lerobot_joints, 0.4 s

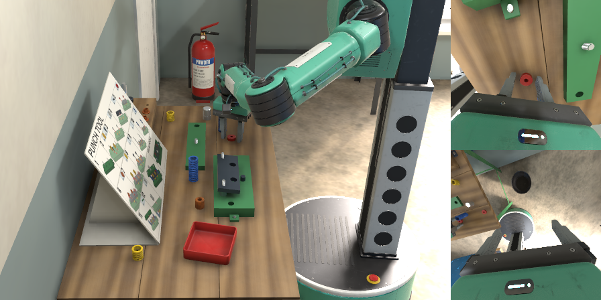R joints 113 55 -92 118 -71 98 -115, 477 -242 336, 0 0 -100, 0 -100 0, 110. L joints 75 52 -102 124 69 -76 148, 434 211 16, 0 0 -100, 95 -31 0, 44. Torso joints 652. Base. Camera 346 1793 962, 6 -84 -53, -100 -8 2
{"right_j1.pos": 112.6, "right_j2.pos": 54.5, "right_j3.pos": -92.0, "right_j4.pos": 118.0, "right_j5.pos": -70.7, "right_j6.pos": 98.1, "right_j7.pos": -115.4, "right_grip.pos": 100, "left_j1.pos": 75.3, "left_j2.pos": 51.8, "left_j3.pos": -101.9, "left_j4.pos": 123.7, "left_j5.pos": 68.8, "left_j6.pos": -76.1, "left_j7.pos": 147.6, "left_grip.pos": 40, "t1.pos": 651.8, "forward.pos": 0.0, "left.pos": 0.0, "turn_left.pos": 0.0}

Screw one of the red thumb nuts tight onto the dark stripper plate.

{"right_j1.pos": 112.6, "right_j2.pos": 54.5, "right_j3.pos": -92.0, "right_j4.pos": 118.0, "right_j5.pos": -70.7, "right_j6.pos": 98.1, "right_j7.pos": -115.4, "right_grip.pos": 100, "left_j1.pos": 75.4, "left_j2.pos": 51.8, "left_j3.pos": -101.8, "left_j4.pos": 123.6, "left_j5.pos": 69.0, "left_j6.pos": -76.2, "left_j7.pos": 147.4, "left_grip.pos": 0, "t1.pos": 651.8, "forward.pos": 0.0, "left.pos": 0.0, "turn_left.pos": 0.0}
